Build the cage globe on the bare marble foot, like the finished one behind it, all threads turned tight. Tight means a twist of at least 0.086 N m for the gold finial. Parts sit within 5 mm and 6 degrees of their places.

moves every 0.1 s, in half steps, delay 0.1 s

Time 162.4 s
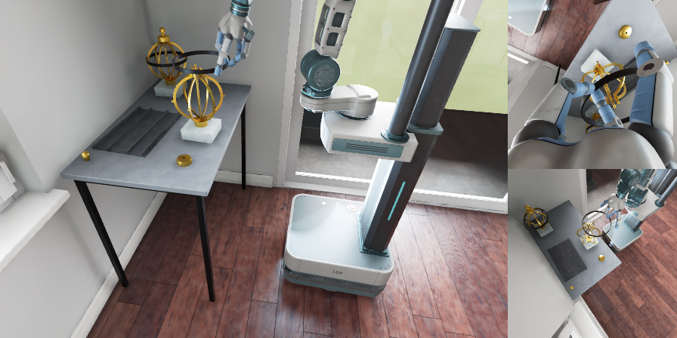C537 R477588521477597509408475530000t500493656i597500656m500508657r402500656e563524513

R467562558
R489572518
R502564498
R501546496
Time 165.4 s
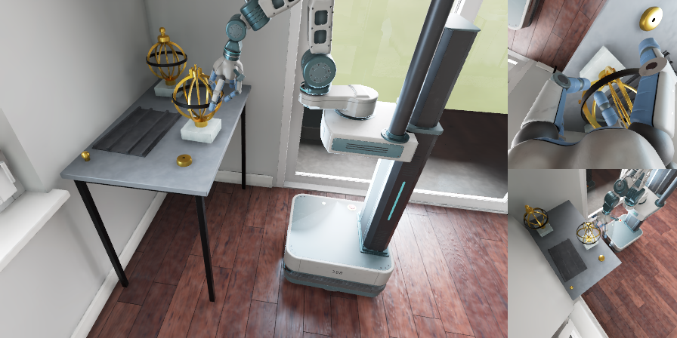C537 R472623527476597509408474529020t500480657i605500651m500519657r393500651e550524516

Ri511500492r487500490
Rt500501500i509500493r490500492
hold
Ri505500496r496500497
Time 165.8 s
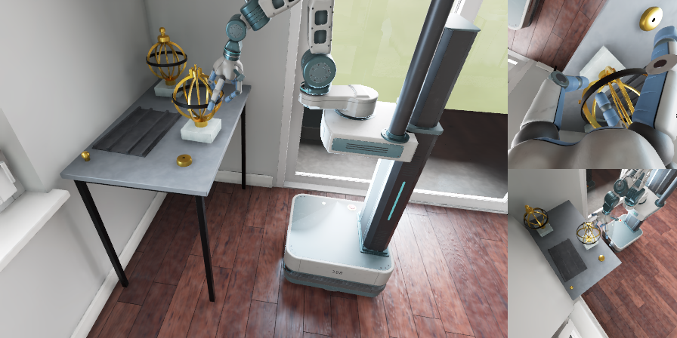C537 R472623527476597509408474529024t500479657i620500641m500521657r379500641e550524516

hold
R500498500
R500490500
R500480500
R502468500
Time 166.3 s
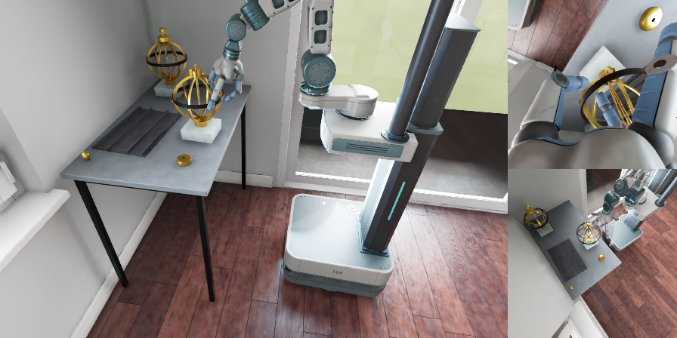C537 R472623527476597509408474529023t500479657i623500639m500521657r376500638e550524516

R508458499
R523450492500500498500
R537448480
R529462455500498498500
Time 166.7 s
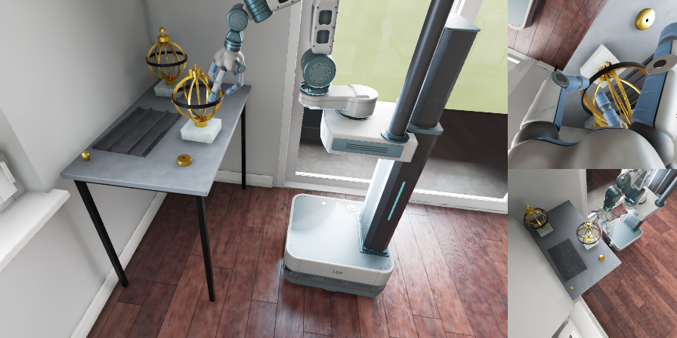C537 R474614527476597509408475529023t500479657i624500639m500521657r376500638e556524516

R512480433500496498500
R494498436
R486506452500498498500
R490506475500498498500
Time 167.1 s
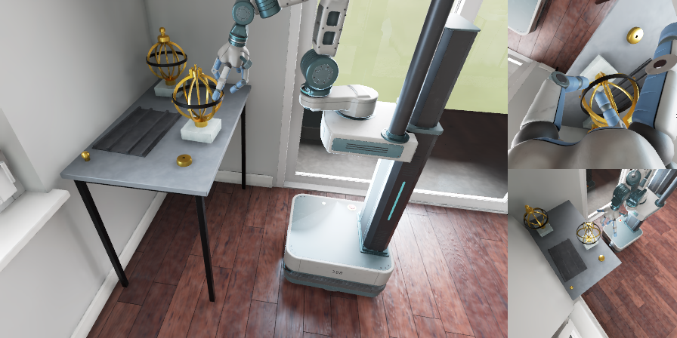C537 R478609515477597508407475528023t500479657i624500638m500521657r376500638e561524512

R494502491
hold
hold
hold
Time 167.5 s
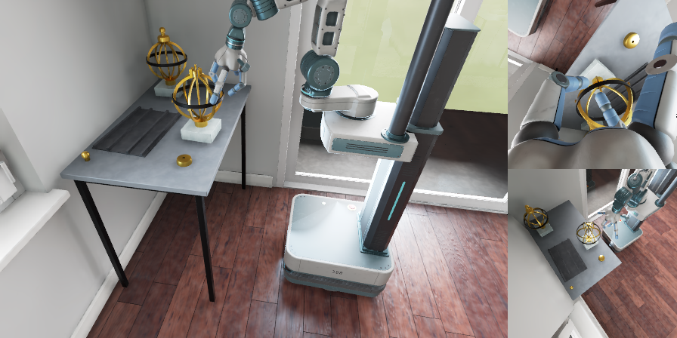C537 R476610512477597508407476527023t500479657i624500638m500521657r376500638e559524511

Rt500496502i499500501m500504502r501500501
Rt500479506i492500507m500521506r508500507
Rt500455506i481500513m500547506r519500513
Rt500443502i474500517m500562500r526500517
Rt500451495i477500513m500554494r524500513
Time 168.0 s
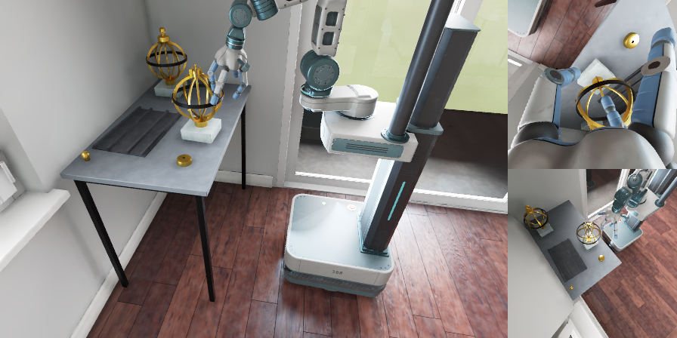C537 R476610512477597508407476527081t500448664i613500647m500549664r387500647e559524511

Rt500468493m500534493
hold
Ri497500501
hold
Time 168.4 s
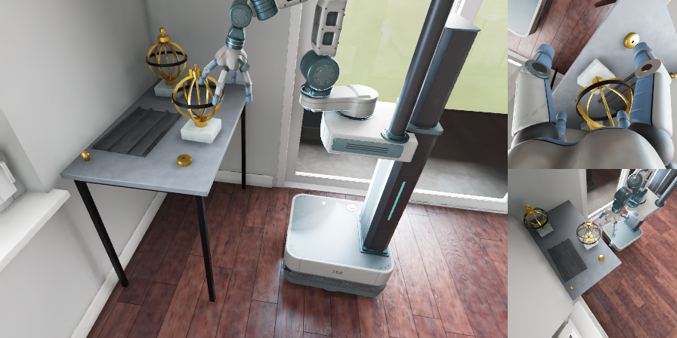C537 R476610512477597508407476527160t500407658i595500657m500592658r406500657e559524511

R498494498t500512500i487500501m500489500r513500501
R495480495500498498500
R485474482499496496500i488500500m500489500r512500500
R470474462499492496500t500510499i490500499m500490499r510500499
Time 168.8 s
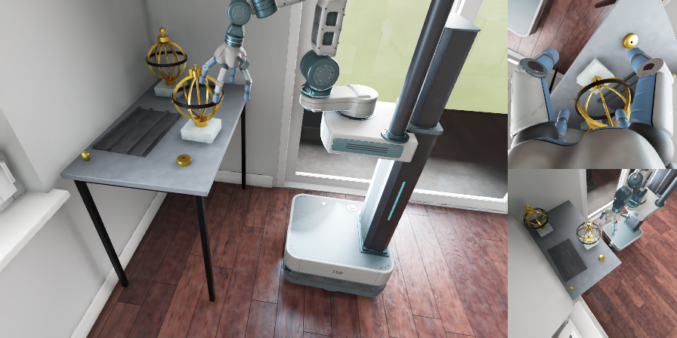C537 R475607511478597508406477526147t500418658i583500658m500584658r417500658e559524511

R454488441499490494500t500511499i490500499m500490499r510500499
R441508420499488492500t500511500i489500500m500490500r511500500
R435530409498484490500t500512500i488500500m500489500r512500500
R434548403498484490500t500512500i488500500m500488500r512500500
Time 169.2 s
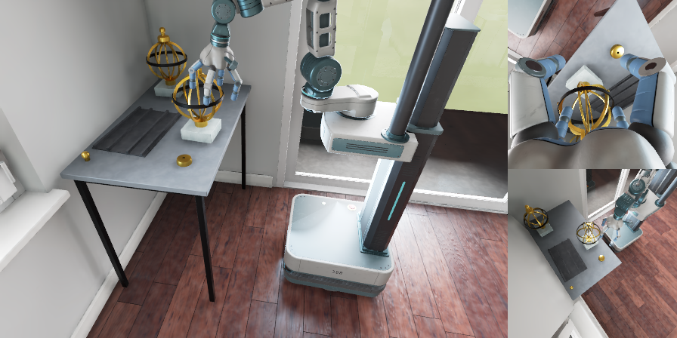C537 R466606497483598505403482519124t500430657i572500658m500572658r429500657e548525506

R432564408496482490500t500512500i489500500m500489500r512500500
R432578418496480490500t500512500i489500500m500489500r512500500
R430590442496480490500t500512500i488500500m500488500r512500500
R430602471496480490500t500512500i488500500m500488500r512500500
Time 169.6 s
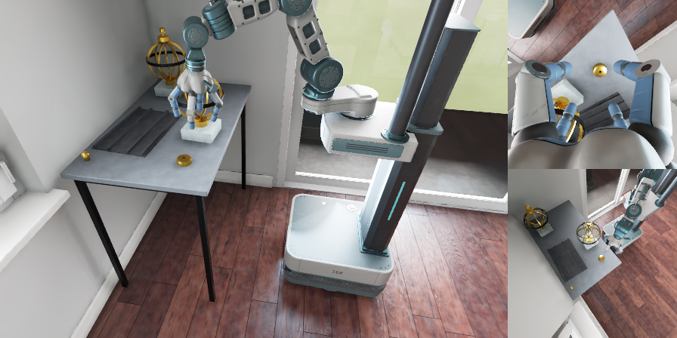C537 R452621478491600503401491505096t500445658i559500658m500560658r443500658e527533496

R436604506496480490500t500505500i488500500m500488500r511500500
R446600539496482490500t500505500i495500500m500495500r505500500
R461590547497486494500i495500500m500495500r504500500
R477582536498492498500t500504499i495500499m500495499r505500499
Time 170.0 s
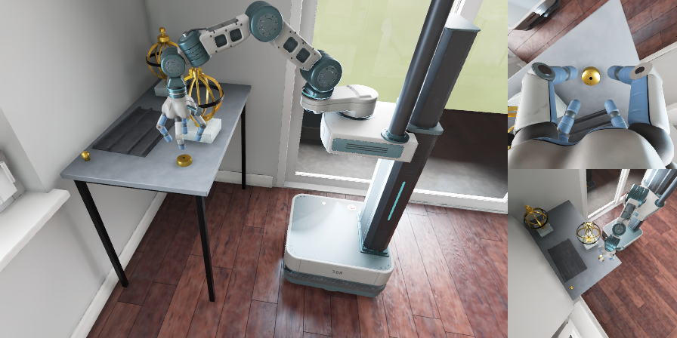C537 R440642480500600501400500492076t500454658i548500658m500548658r453500658e507549494

R490566516t500509498i486500497m500486497r514500497
R499548508500498500500t500500501i499500500m500498500r501500500
R501530504t500498501
hold
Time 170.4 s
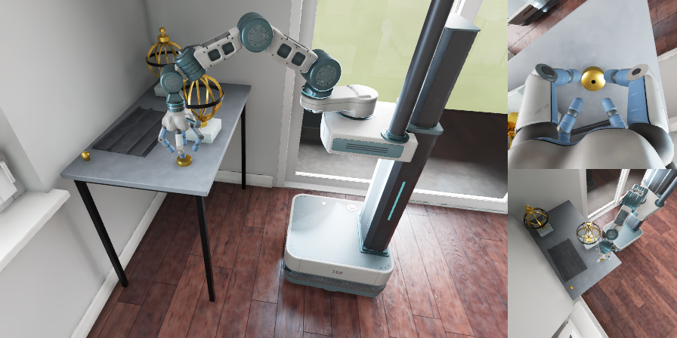C537 R438655483501600500401501489063t500458657i540500657m500541657r460500657e501557497

R500502500
hold
hold
R498510500
R498524500500500502500
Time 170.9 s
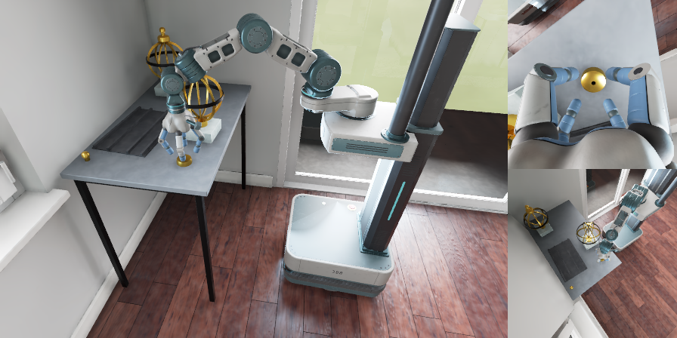C537 R438656483501600500401501489070t500455658i545500658m500544658r456500657e501559497

R498536500
R500540500
R498534500
R500524502
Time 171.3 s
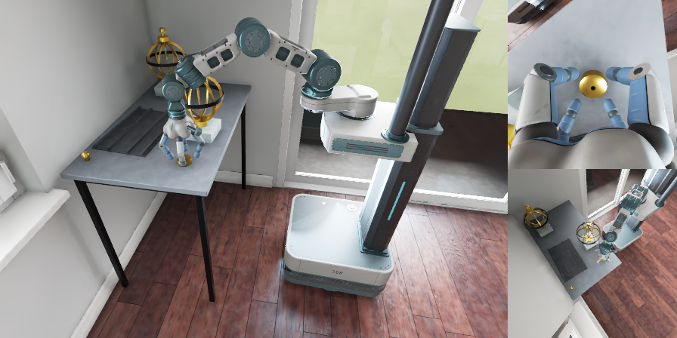C537 R438663483500600500401500489070t500455658i545500658m500544658r456500657e499563496

R500512502
hold
hold
Rt500506500i495500500m500495500r505500500
hold
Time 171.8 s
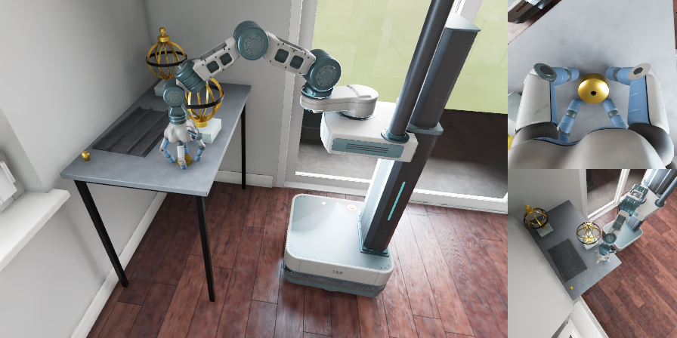C537 R437665483500600500401500489070t500456658i545500658m500544658r456500657e498563496

Rt500506500i495500500m500494500r505500500
Rt500506500i495500500m500495500r505500500
Rt500506500i495500500m500495500r505500500
Rt500506500i495500500m500495500r505500500
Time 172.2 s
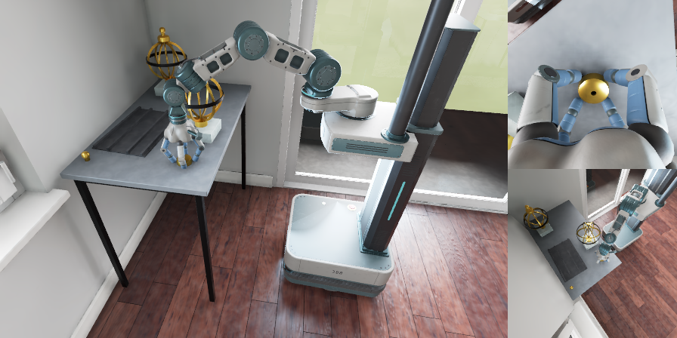C537 R438665483500600500401500489056t500463658i539500658m500538658r462500657e498563496

Rt500501500i499500500m500499500r505500500
Rt500502499i499500499m500498499r501500499
Rt500512496i483500494m500482494r516500495
Rt500523490i467500485m500467485r530500486
Rt500529485i458500477m500457476r540500477
Rt500528486m500458477r539500478
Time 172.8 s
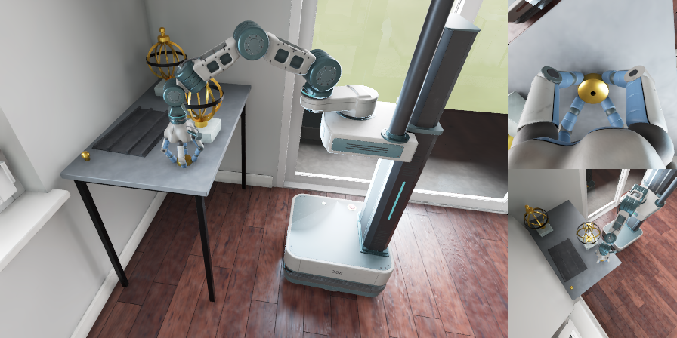C537 R438665483500600500401500489050t500467657i535500657m500536657r467500657e498563496

hold
Ri460500478
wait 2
R500490500
R500478500
R500464500
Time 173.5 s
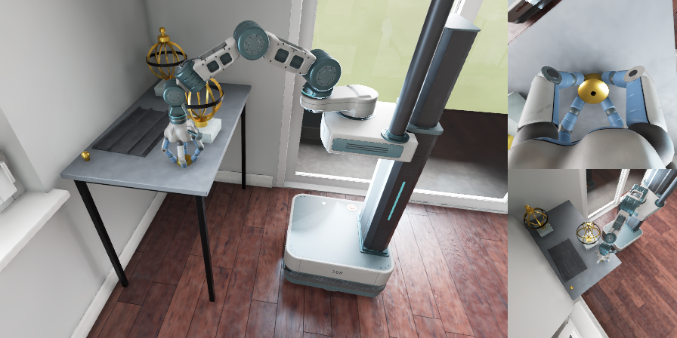C537 R437664483500600500401500489049t500467657i535500657m500535657r467500657e499562496

R500454500
R500454500
R500462500
R500478500
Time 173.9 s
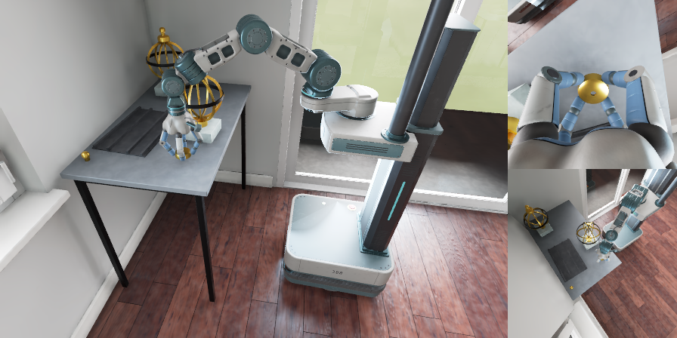C537 R437656483499600500401500489049t500467657i535500657m500535657r467500657e501558497

hold
hold
hold
R501484496500504500500
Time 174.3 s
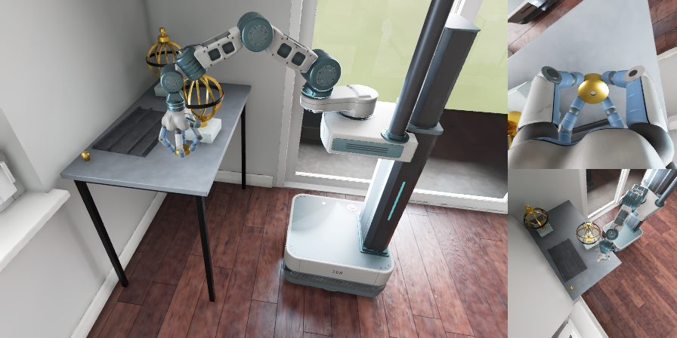C537 R437654483500600500401500489049t500467657i535500657m500535657r467500657e501557497

R505466491500506500500
R516444487500510500500
R531430489500516500500
R551414504500520500500
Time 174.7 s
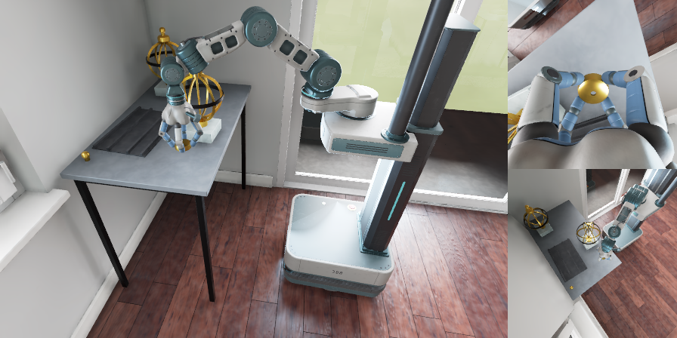C537 R440645481499600500400499495049t500467657i535500657m500535657r467500657e504553496

R571404525500520500500
R584404545500520500500
R589408561500518498500
R591416572500516498500
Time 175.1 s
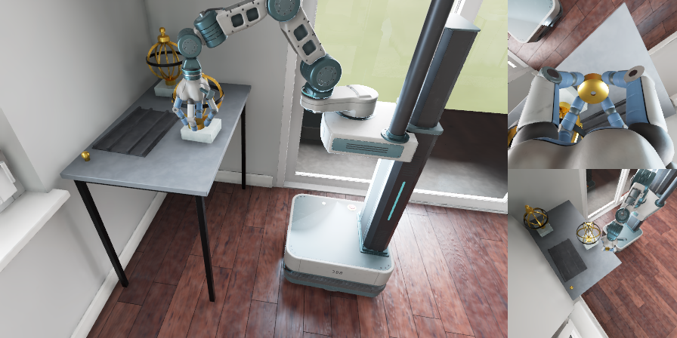C537 R455626488498600500400498509049t500467657i535500657m500535657r467500657e519537500

R590422583500516498500
R589428589501516496500
R588434593501516496500e596476531
R587440599500514498500e594486527
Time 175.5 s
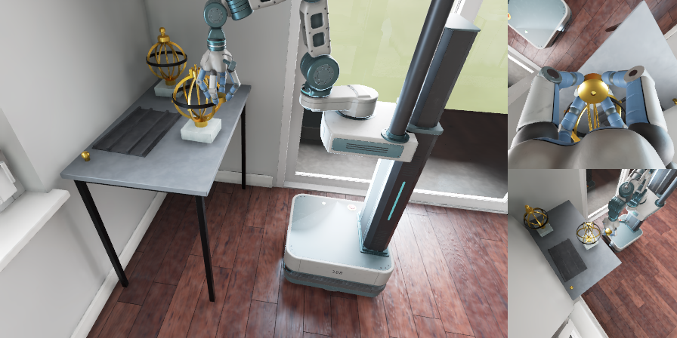C537 R475608508499600500403499522049t500467657i535500657m500535657r467500657e546525511

R587444601500514498500
R584450608502514498500
R581456611502514498500
R573466604502512498500t500526488i460501478m501458476r539501478
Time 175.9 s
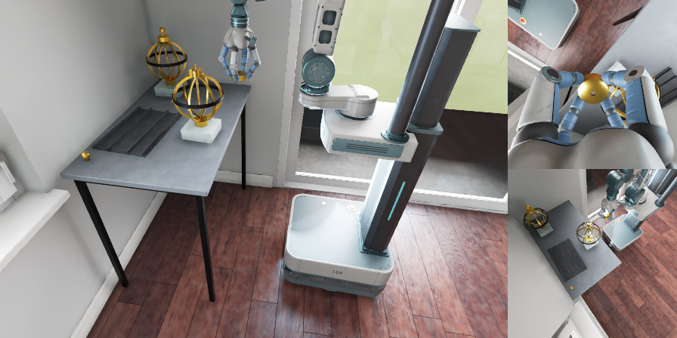C537 R491598527498600500405498531049t500467657i535500657m500535657r467500657e561524515

R564478595501512496500
R547490578501512496500
R534500559500510498500
R518504534
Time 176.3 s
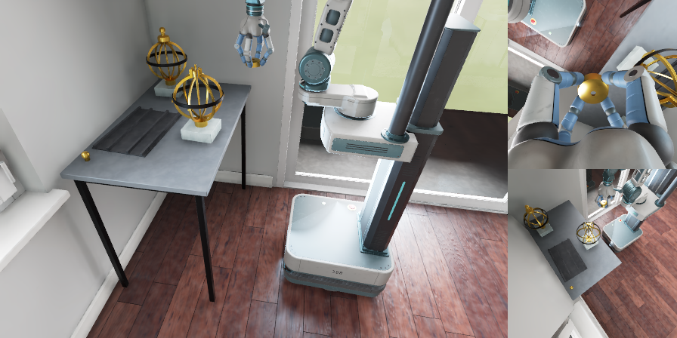C537 R502594545499600501408499539049t500467657i535500657m500535657r467500657e570525518

R506502513
hold
hold
B502500503
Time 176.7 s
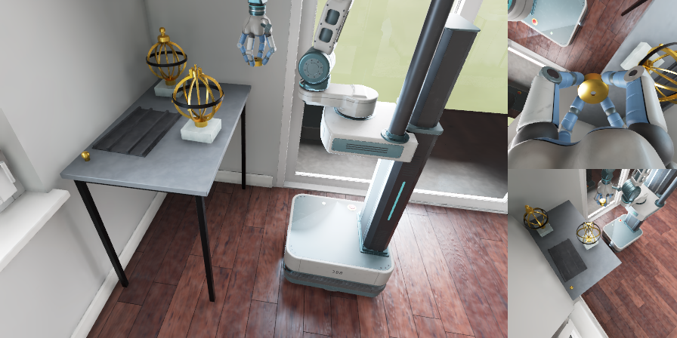C537 R504595548500600500408500540049t500467657i535500657m500535657r467500657e570525519

B508500511
B515500524
Ri460501478m501458476r539501478 B523501538
R498500498i460501478m501458476r539501478 B531501550
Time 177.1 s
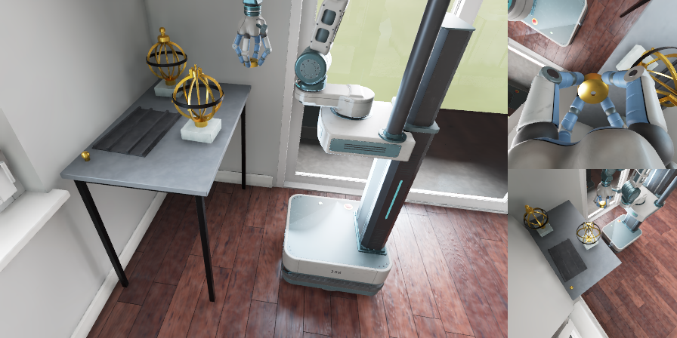C537 R498595544500600500406500535049t500467657i535500657m500535657r467500657e567525518

Ri460501478m501458476r539501478 B537502558
Ri460501478m501458476r539501478 B541502564
R500500498i460501478m501458476r539501478 B544503569
Ri460501478m501458476r539501478 B547503573
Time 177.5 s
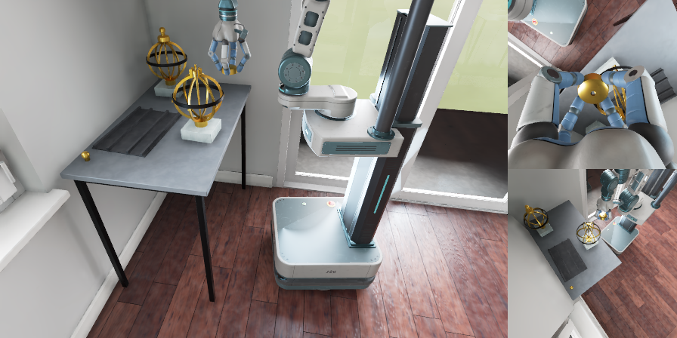C537 R477595524500600500402500517049t500467657i535500657m500535657r467500657e551525512

R500500498i460501478m501458476r539501478 B548503574
Ri460501478m501458476r539501478 B547503573
Ri460501478m502458476r539501478 B545503570
Ri460501478m502458476r539501478 B541503564
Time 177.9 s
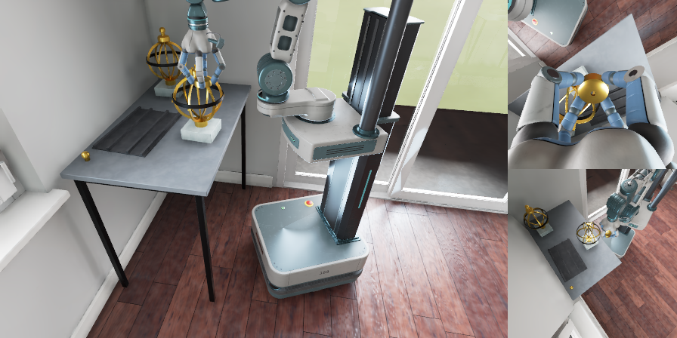C537 R457595494500600500400500494049t500467657i535500657m500535657r467500657e532525500

Ri460501478m502458476r539501478 B536502556
Ri460501478m502458476r539501478 B530502546
Ri460501478m502458476r539501478 B524502536
R500498502i460501478m502458476r539501478 B516501524
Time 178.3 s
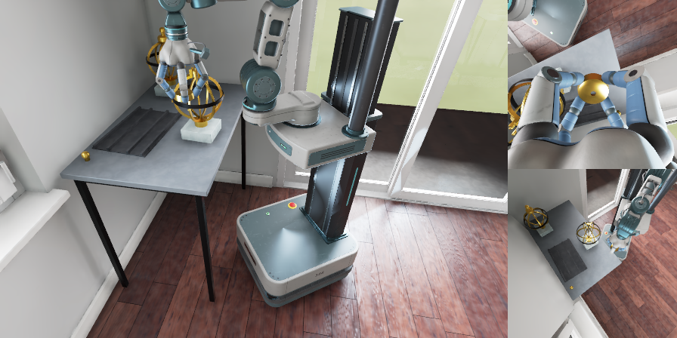C537 R448595470500600500403500478049t500467657i535500657m500535657r467500657e519525487

R501498504i460501478m502458476r539501478 B508501510
Ri460501478m502458476r539501478
Ri460501478m502458476r539501478
R500500500i460501478m502458476r539501478
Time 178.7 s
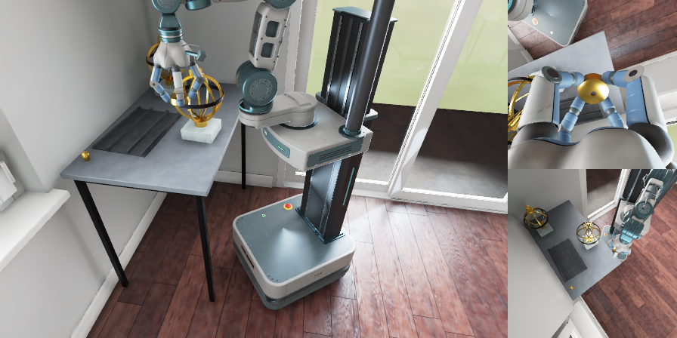C537 R446595466500600500403500475049t500467657i535500657m500535657r467500657e516525484

Ri460501478m502458476r539501478
Ri460501478m502458476r539501478
Ri460501478m502458476r539501478
Ri460501478m502458476r539501478
Ri460501478m502458476r539501478
Ri460501478m502458476r539501478
Ri460501478m502458476r539501478
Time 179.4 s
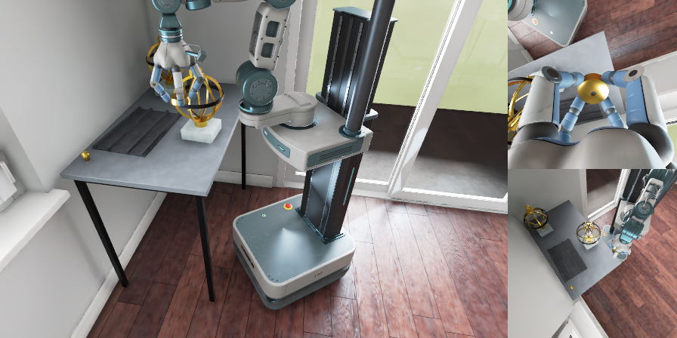C537 R446595466500600500403500475049t500467657i535500657m500535657r467500657e516525484

R500498502i460501478m502458476r539501478 B500500500
R498494512i460501478m502458476r539501478
R497488529500502500500i460501478m502458476r539501478
R498484551i460501478m502458476r539501478
R501482571500504500500i460501478m502458476r539501478
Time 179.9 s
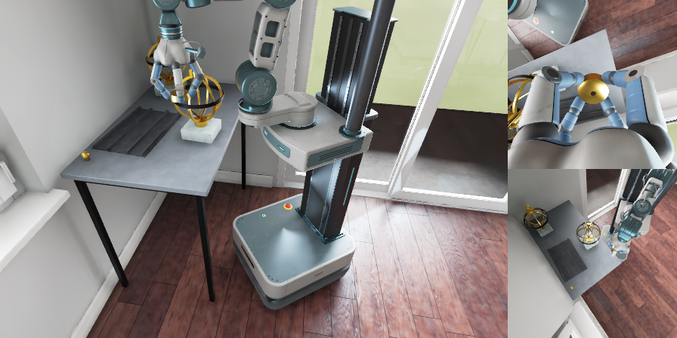C537 R445593470500600500403500475049t500467657i535500657m500535657r467500657e516525485

R507480592500504500500i460502478m502458476r539501478
R511478608500504500500i460502478m502458476r539502478
R515476621500504498500t500526489i460502478m502458476r539502478
R518474627500504498500i460502478m502458476r539502478
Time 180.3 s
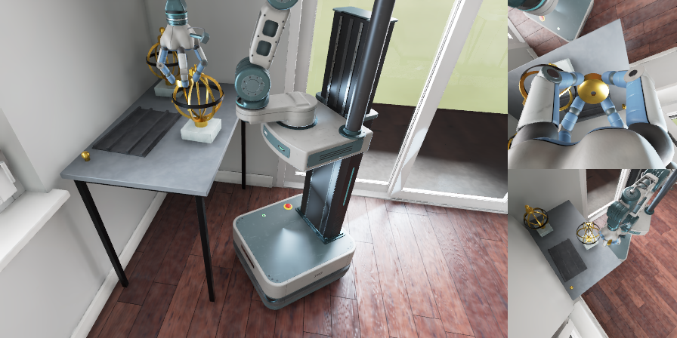C537 R447588494500600500402500478049t500467657i535500657m500535657r467500657e519527489

R517472629i460502478m502458476r539502478
R513472628502502500500i460502478m502458476r539502478
R508474622i460502478m502458476r539502478
R502480611500502500500i460502478m502458476r539502478
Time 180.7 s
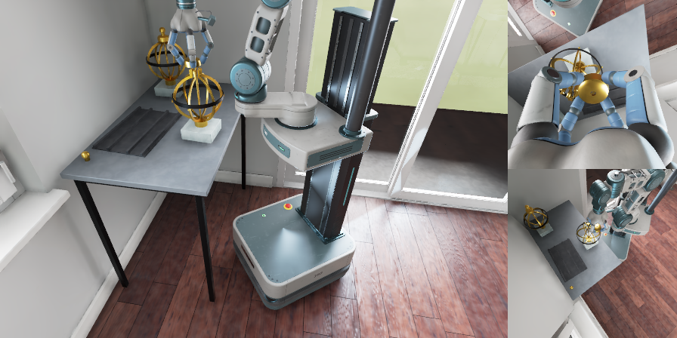C537 R449583521500600500402500480049t500467657i535500657m500535657r467500657e516527495

R497498584i460502478m502458476r539502478
R494514554i460502478m502458476r539502478
R496524525i460502478m502458476r539502478
R499526506i460502478m502458476r539502478
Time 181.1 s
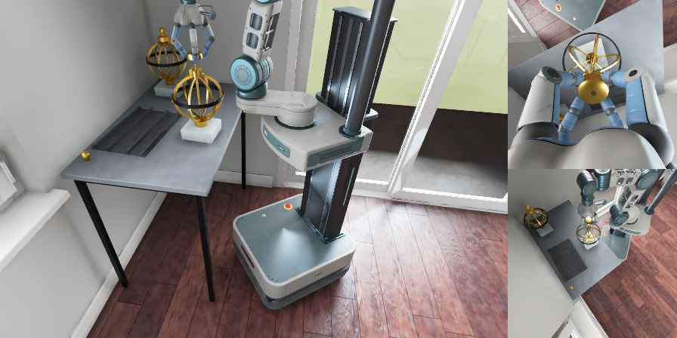C537 R448585534500600499402500480049t500467657i535500657m500535657r467500657e512525500

R500516500i460502478m502458476r539502478
Ri460502478m502458476r539502478
Ri460502478m502458476r539502478
Ri460502478m503458476r539502478
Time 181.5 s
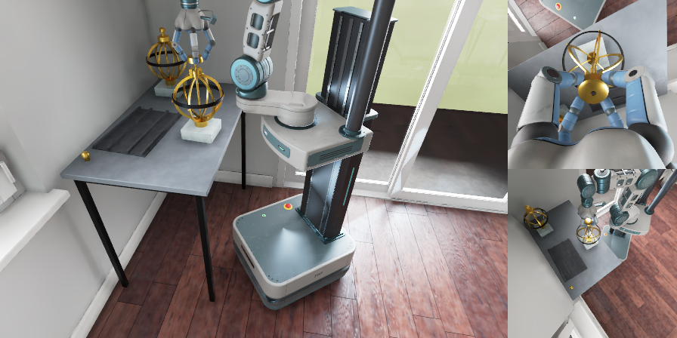C537 R448588534500600500402500480049t500467657i535500657m500535657r467500657e512525500

R500500498i460502478m503458476r539502478
R500506498i460502478m503458476r539502478
R498516498502500500500i460502478m503458476r539502478
R498524498i459502478m503458476r539502478
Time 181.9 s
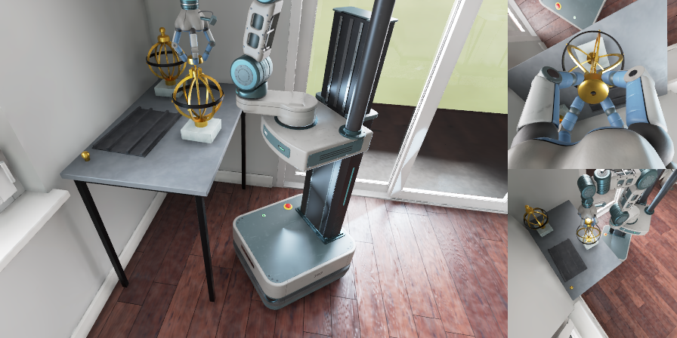C537 R448589534500600500402500480049t500467657i535500657m500535657r467500657e512526500

R500528498i459502478m503458476r539502478
R500528498i460502478m503458476r539502478
R500524500i460502478m503458476r539502478
R500516500i460502478m503458476r539502478
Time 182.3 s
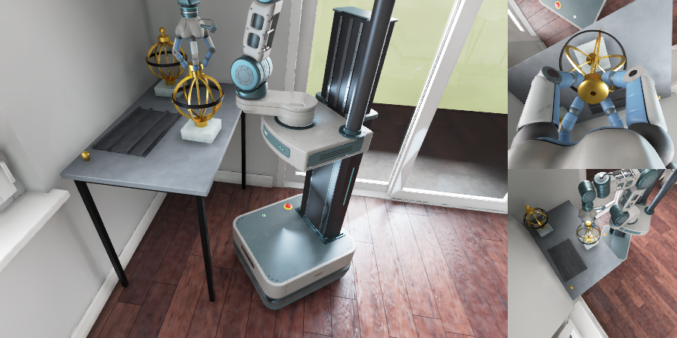C537 R448595533500600501402500480049t500467657i535500657m500535657r467500657e512525500

Ri460502478m503458476r539502478
Ri459502478m503458476r539502478
R500500500i459502478m503458476r539502478
Ri459502478m503458476r539502478
Ri459502478m503458476r539502478
R500502500i459502478m503458476r539502478
R500506502i459502478m503458476r539502478
